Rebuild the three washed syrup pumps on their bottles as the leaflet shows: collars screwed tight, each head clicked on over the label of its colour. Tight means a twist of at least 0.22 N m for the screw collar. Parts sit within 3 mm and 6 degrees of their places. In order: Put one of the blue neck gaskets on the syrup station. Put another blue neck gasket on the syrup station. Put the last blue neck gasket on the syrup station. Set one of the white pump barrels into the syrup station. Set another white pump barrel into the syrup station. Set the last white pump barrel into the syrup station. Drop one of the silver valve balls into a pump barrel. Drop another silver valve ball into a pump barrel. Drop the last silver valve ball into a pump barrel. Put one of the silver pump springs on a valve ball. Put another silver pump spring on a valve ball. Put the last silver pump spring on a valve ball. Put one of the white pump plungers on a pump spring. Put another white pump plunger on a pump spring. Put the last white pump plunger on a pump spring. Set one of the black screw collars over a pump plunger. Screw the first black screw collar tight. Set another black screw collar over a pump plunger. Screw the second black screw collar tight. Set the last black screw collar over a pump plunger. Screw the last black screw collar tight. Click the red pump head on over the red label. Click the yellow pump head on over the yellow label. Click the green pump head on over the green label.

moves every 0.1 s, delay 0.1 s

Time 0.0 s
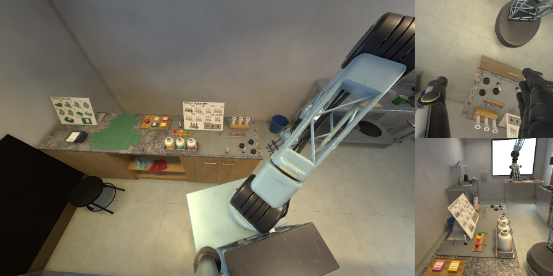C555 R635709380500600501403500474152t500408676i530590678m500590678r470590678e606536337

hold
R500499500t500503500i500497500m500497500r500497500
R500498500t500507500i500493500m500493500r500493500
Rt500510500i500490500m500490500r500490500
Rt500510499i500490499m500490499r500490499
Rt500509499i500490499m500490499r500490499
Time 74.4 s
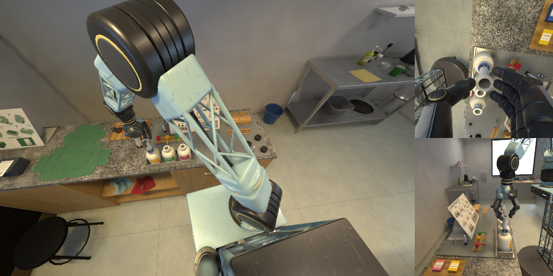C555 R410671365501600501479499598037t500470675i530525677m500530678r470525677e480526312

R501537500
R501529500
R501523500
R501516500
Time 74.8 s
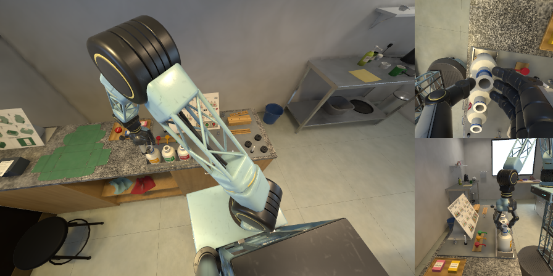C555 R410687364501600501479499598037t500470675i530525677m500530678r470525677e472534316

R500510500
R500505500
hold
hold
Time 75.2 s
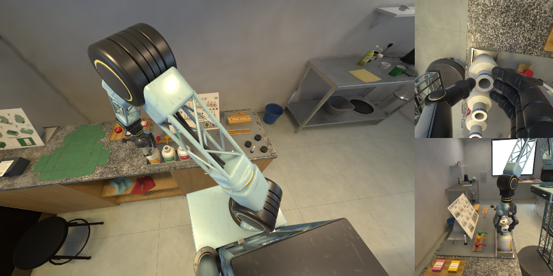C555 R410692364501600502479499598036t500471675i530525677m500530678r470525677e470536318

R501501500t500502500m500496499
R501502500t500499500m500499500
Ri500501500m500501500r500501500
R500500500t500499500
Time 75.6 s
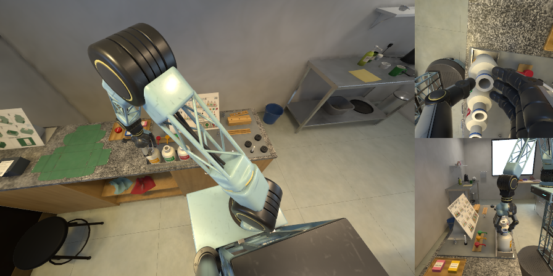C555 R410693365501600502479499598037t500470675i530525677m500531678r470525677e470536318

R500496500t500499500i500502500m500501500r500502500
R500490500t500499500i500502500m500501500r500502500
R501482500t500494500i500506500m500505500r500506500
R501478500t500492500i500510500m500507499r500510500
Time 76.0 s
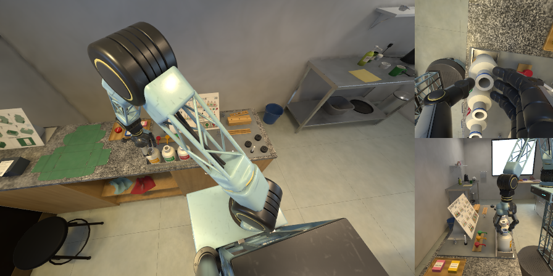C555 R410691364501600502479499598040t500469675i530527677m500532678r470526677e471535317

R500483501i500509501m500505500r500509501
R500491500m500502500r500507501
Ri500503501
R500498500
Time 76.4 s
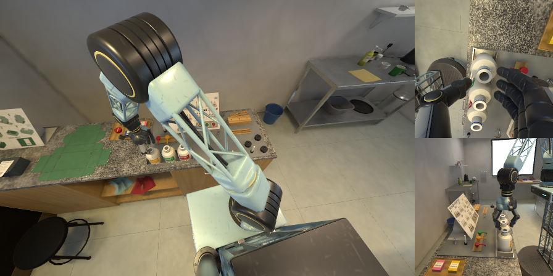C555 R410684365501600502479499598053t500462676i530536678m500538678r470536678e474532315

Rt500499500
hold
Ri500501500r500501500
R500500500t500492503i500513502m500508502r500512502
Rt500476506i500537502m500525504r500537502
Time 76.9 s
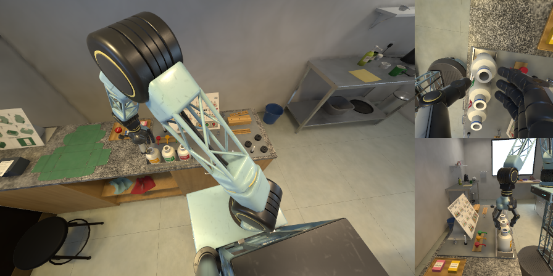C555 R411684365501600502479499598054t500461676i530537678m500538678r470537678e474532315

Rt500457503i500560495m500536502r500564493
Rt500455498i500569481m500544498r500574477
Rt500469496i500545483m500531496r500551478
Ri500522487r500521487
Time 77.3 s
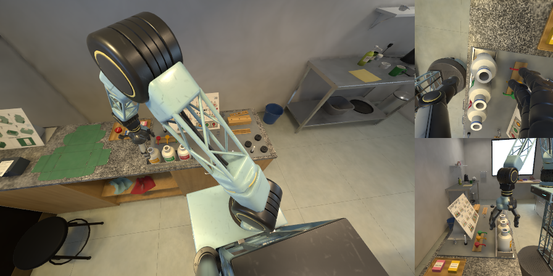C555 R410684365501600502479499598124t500426681i530594676m500573682r470598674e474532315

Rt500490497i500514489r500509493
Rt500494498m500502499
Rt500499499m500499500
R501495502t500505500m500495500
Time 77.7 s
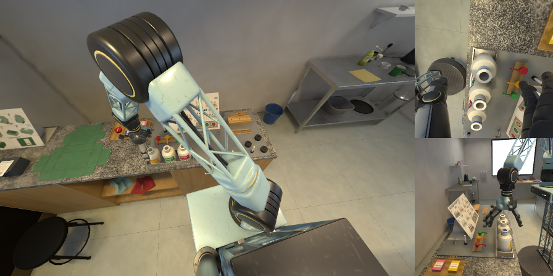C555 R410684365501600502479499598152t500407676i530622659m500590678r470623658e474532315

R503490504500499500500t500508500m500492500
R506484511500498500500t500510499m500490499
R510481519500497500500t500510499m500490499
R514479529500495500500t500509499m500490499
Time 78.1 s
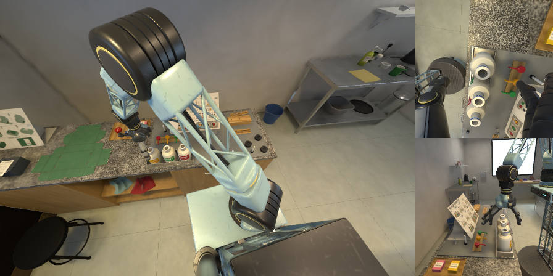C555 R412680367501600502477498597142t500416677i530624657m500581679r470624657e477530315

R519478536500494500500t500507499m500490500
R522478540500494500500t500506500m500490500
R524479542499494499500t500506500m500489500
R524481542499494499500t500507500m500489500
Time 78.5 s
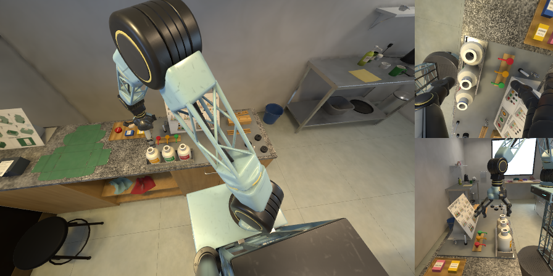C555 R419671381500600502470498595120t500425676i530625657m500569678r470624657e484527320

R525482542500495500500t500508500m500488500
R528483542500495500500t500508499m500488500
R529484542500495500500t500509500m500488500
R530486541500495500500t500509500m500488496
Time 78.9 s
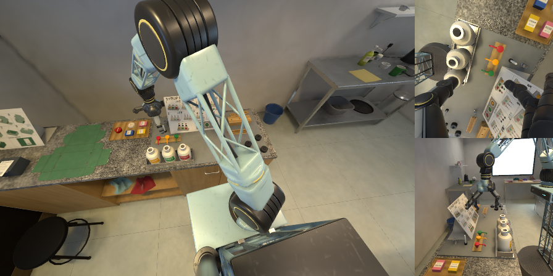C555 R429663399501600501462499592099t500433676i530625657m500555678r470624657e491527328

R531487540500495500500t500509500m500488490
R533487539500495500500t500509500m500489486
R533488539500495500500t500510500m500490486
R534489538500495500500t500509499m500491491
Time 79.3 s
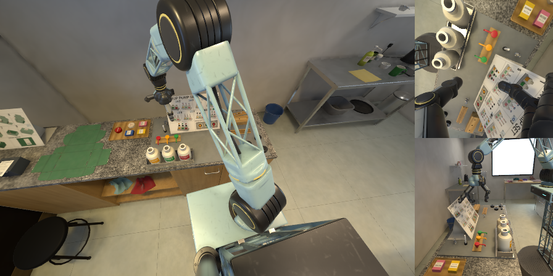C555 R442657416500600501455499589073t500442676i530625657m500539669r470624657e498527335

R535490537500495500500t500510494m500490496
R537491537500495500500t500511489m500490499
R538492536500495500500t500511485m500495500
R540493534500495499500t500511487m500495500
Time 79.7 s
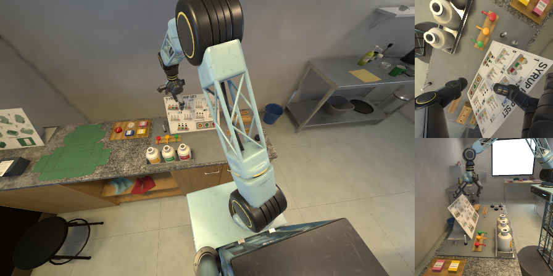C555 R457653432500600501448499585049t500455671i530625657m500527660r470624657e505529342

R540494533501495500500t500510491
R542496532500496500500t500508496
R543497532500495500500t500506499e514507515
R543498530500495500500t500505501e515507515
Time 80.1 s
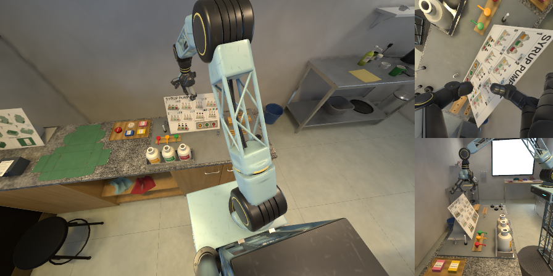C555 R474650446500600501442499581032t500468657i530625657m500523660r470624657e513531349

R543498528500495500500t500506501
R545500527500495500500t500502500i500499501m500497499r500499501
R546502526501495500500i500500499m500499500r500500499
R546504524501495500500t500502500i500500499
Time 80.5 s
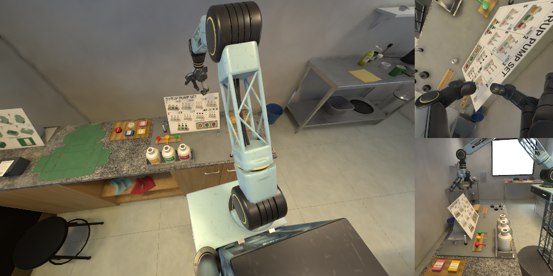C555 R492650458500600500435500576025t500473658i530625657m500522660r470625657e520535356

R546505523500495500500t500502499i500499500m500498499r500499500
R548508522500495500500t500501500i500501500m500501500r500501499
R548510521500495500500t500502500i500500501r500501500
R547512518500495500500i500501500
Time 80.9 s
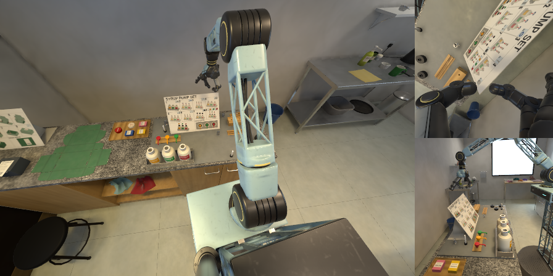C555 R512652468500600500430499571023t500474657i530624657m500520659r470623657e530539363

R547513517500495500500
R547517515501495499500
R546520514501495499500
R544523512500495500500
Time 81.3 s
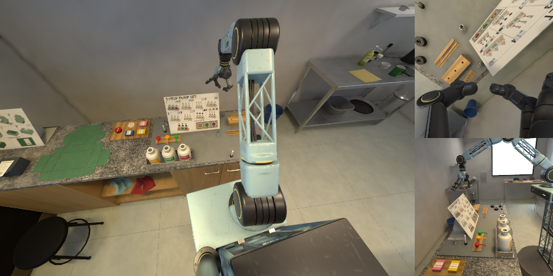C555 R532658476500600500425500566023t500476658i530625657m500522660r470625657e539545369

R544526512500495500500
R543530510500495500500
R539532509501496500500
R535536507501496500500
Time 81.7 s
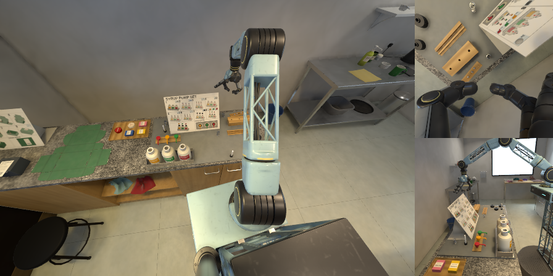C555 R551669481500600500420500560023t500476658i530625657m500522660r470625657e549553376

R532540506501496500500
R528544505500496500500
R524546504500496500500
R519548502501497500500
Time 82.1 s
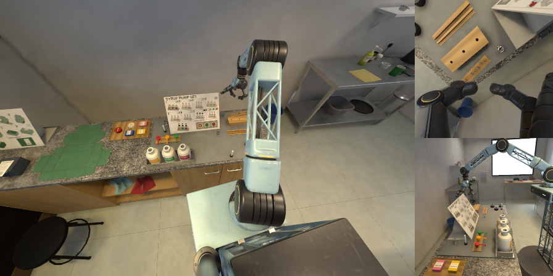C555 R564686484499600500416500555023t500476658i530625657m500522660r470625657e557563382

R514547502501497500500
R509544501
R505540501
R502533500
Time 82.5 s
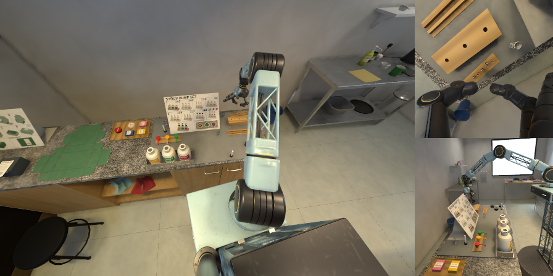C555 R571705485499600499414500551023t500476658i530625657m500522660r470625657e562575388

R501526499
R500518500
R500512500
R500505500
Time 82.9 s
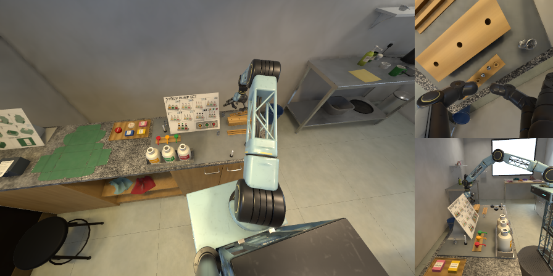C555 R572717485499600500414500551023t500476658i530625657m500522660r470625657e562583390

hold
hold
hold
R500504500
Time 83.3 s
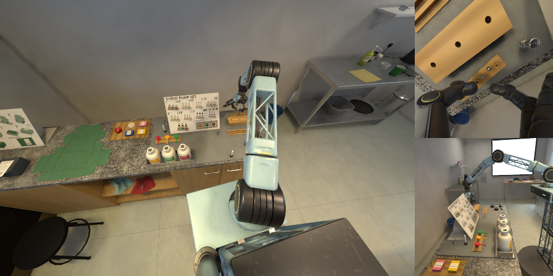C555 R572719485499600500414499551023t500476658i530625657m500522660r470625657e562583391

R500508500
R500516500
R500521500
R500522500
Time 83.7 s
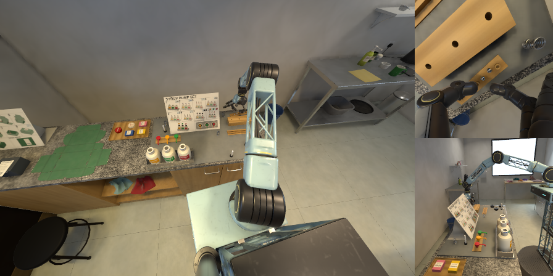C555 R572723485499600500414499551023t500476658i530625657m500522660r470625657e563586392

R500518500
R500514499
R500509500
hold
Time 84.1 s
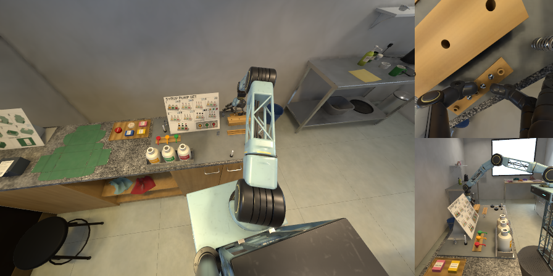C555 R572731485499600500414499551023t500476658i530625657m500522660r470625657e563591393

hold
hold
Rt500503500m500497500
Rt500505500m500495500
hold
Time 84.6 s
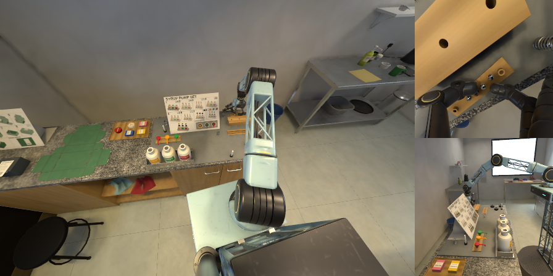C555 R572731485499600500414499551021t500477658i530625657m500521660r470625657e563592393

Rt500504500m500495500
Rt500503500m500495500
Rt500503500
Rt500504500m500495500
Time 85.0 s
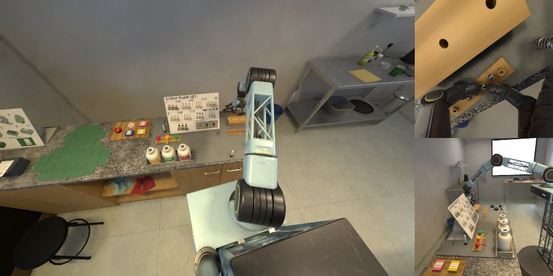C555 R572731485499600500414499551010t500481658i530625657m500515660r470625657e563592394

Rt500504500m500500501
Rt500500499i500499501m500498499
Ri500496504m500497498r500496503
R500498500i500494505r500494505
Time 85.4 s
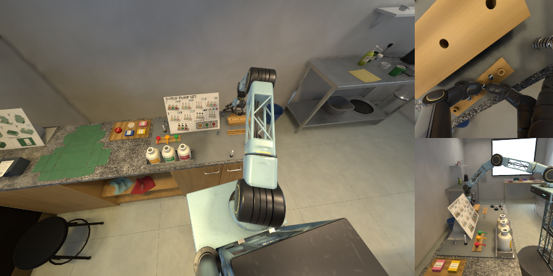C555 R572731485499600500414499551008t500483658i530624657m500514660r470624657e563592394

R500493500t500502499i500494505m500496498r500494505
R500483497i500496504r500492506e495485496
R501474492i500495504m500497499e496474491
R501467482i500497502r500495504
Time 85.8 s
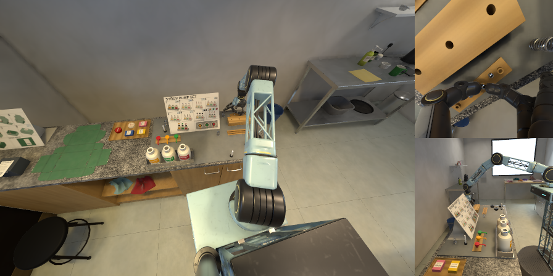C555 R572727484499600500414499551007t500482658i530618663m500513660r470616664e562589393

R502465468i500499501r500496503
R501466457
R500470450
R498474447i500502498m500496498r500498501
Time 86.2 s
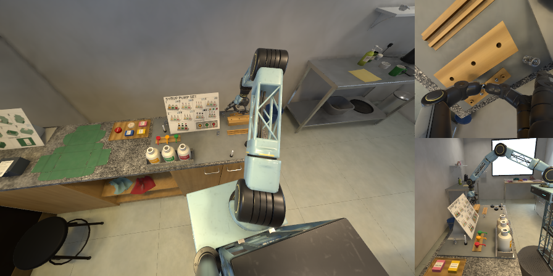C555 R572712470500600501414499551007t500482658i530615665m500513660r470611667e562570385

R497477446t500503499i500499500r500497502
R495478445i500498501m500495498r500496502
R493480444499501500500i500499500r500495503
R490482445r500495503
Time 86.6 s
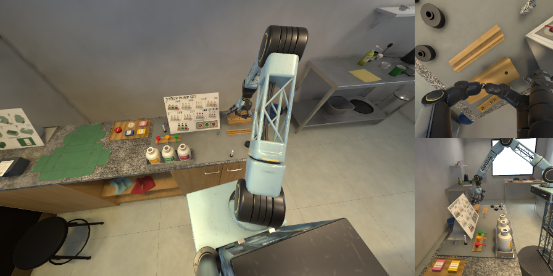C555 R571703447500600501414499551006t500483658i530609669m500512660r470608670e562549372

R487483445i500503498r500494503
R483483446
R480484447
R476485448
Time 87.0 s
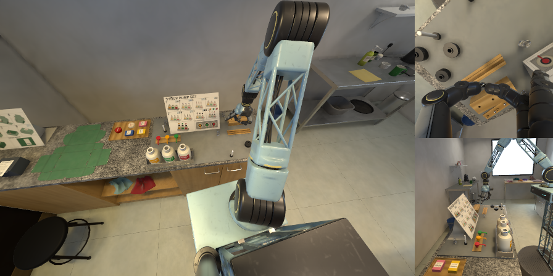C555 R565696424500600502415499552006t500483658i530609670m500512660r470601673e559534358

R472486450
R468486453
R464487456
R460488460499501500500
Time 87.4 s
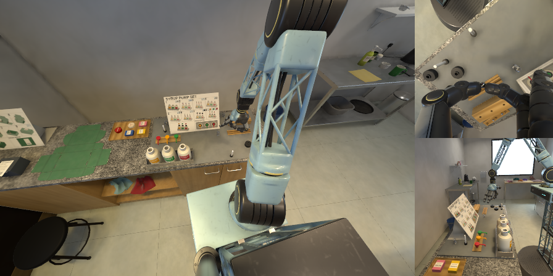C555 R553690404500600501415499552006t500483658i530610669m500512660r470601673e552523345

R456489463
R452489468
R450490472
R448491476
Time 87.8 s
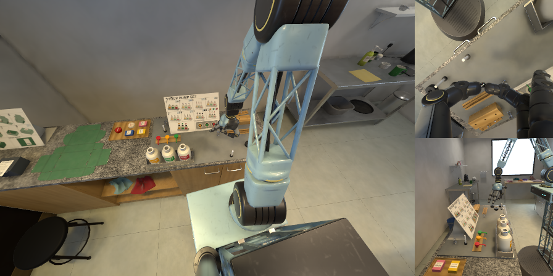C555 R534685389500600501415499553006t500483658i530610669m500512660r470601673e542516333

R446493480t500504499m500495498
R444493484
R443494487t500503498i500501499e473499490
R443495490t500503498m500495497r500499501
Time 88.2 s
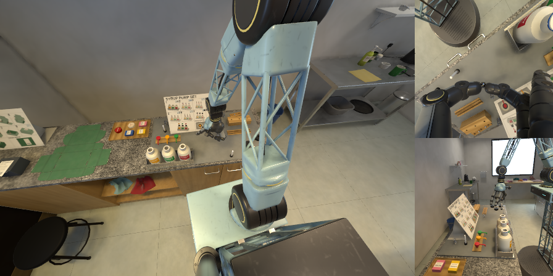C555 R511682380500600501415500553005t500483658i530610669m500512660r470601673e531513326

R442496493
R442497496
R442498498
R445499500500501500500
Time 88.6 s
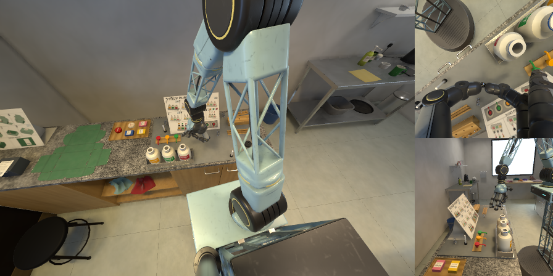C555 R486680377500600500415500553005t500483658i530606671m500512660r470600674e520514323

R450499502
R460502502
R470506502r500501499
R482509502i500506496m500496498r500503498
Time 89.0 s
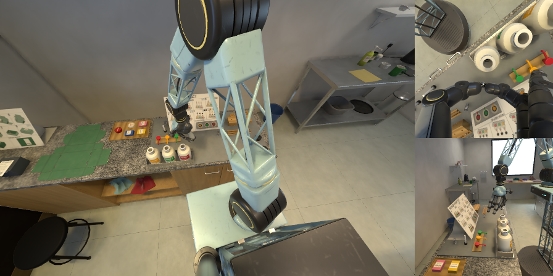C555 R467681378501600500416501554005t500483658i530606671m500512660r470600674e509517324

R492510501t500502499i500508494m500497498r500506497
R499507500i500508494r500507496
R501503500500500501500i500506495r500506496
Ri500506495r500504497
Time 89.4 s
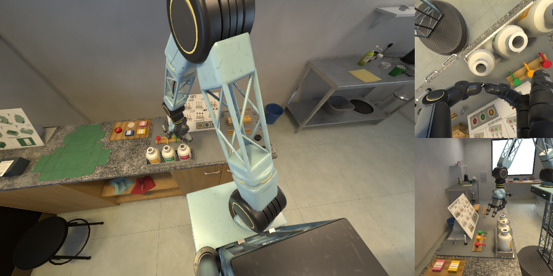C555 R463684378501600500416500554005t500483658i530610669m500512660r470606671e505520327

hold
hold
R500502496
R499504492
R497508488
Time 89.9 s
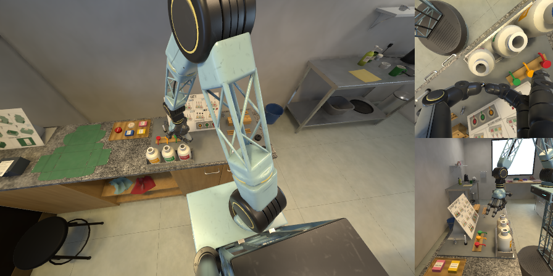C555 R463685378500600500416500554005t500483658i530610669m500512660r470609668e505520327

R497512486
R498515489
R499514495
R500511499
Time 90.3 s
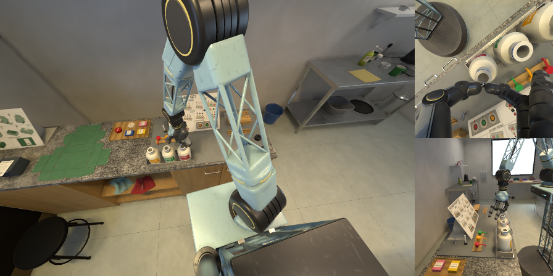C555 R462689373500600500416500554005t500483658i530610669m500512660r470609668e502521328

R501508500
hold
hold
R500500500
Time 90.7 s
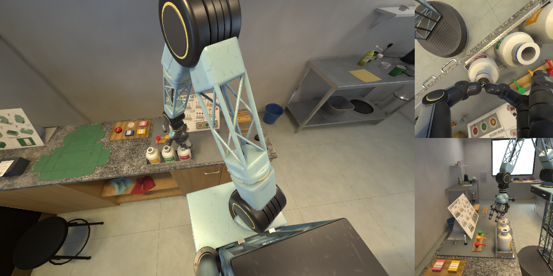C555 R462693372500600500416500554005t500483658i530610669m500512660r470609668e501523330

hold
Rt500501499i500505496m500497499r500501500
R500499500i500502499m500499500
Rt500499500i500501500m500501500r500499500
R500498500r500499500
